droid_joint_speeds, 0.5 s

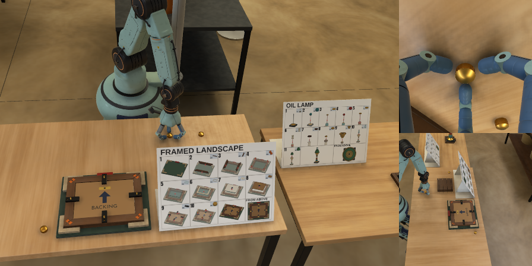R joints -31 16 143 -18 15 -71, 231 154 1, 0 0 -100, -49 87 0, 35, tips 0 -26 133, 22 13 133, -23 13 133. Torso joints 266. Base. Camera 1537 -32 1221, -72 18 -67, 17 98 8

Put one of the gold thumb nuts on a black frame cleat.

[0.00, 0.01, 0.00, -0.01, 0.00, 0.01, 0.87, 0.000, 0.012, 0.000, -0.010, -0.007, 0.000, 0.020, -0.012, 0.000, 0.000, 0.000, 0.000, 0.000]
